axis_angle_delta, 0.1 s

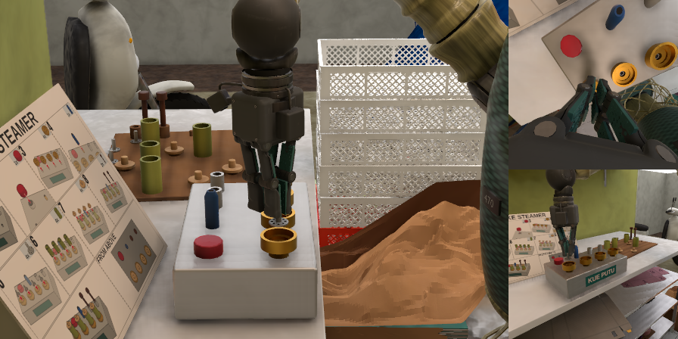R 559 105 154, 0 0 -100, -81 -58 0, 6. Camera 733 1112 581, -14 -92 -35, -99 16 -2

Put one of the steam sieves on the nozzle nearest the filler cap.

position: 0.0 0.0 -0.4; rotation: -0.60 -0.76 0.25 0.1; gripper: 0.4
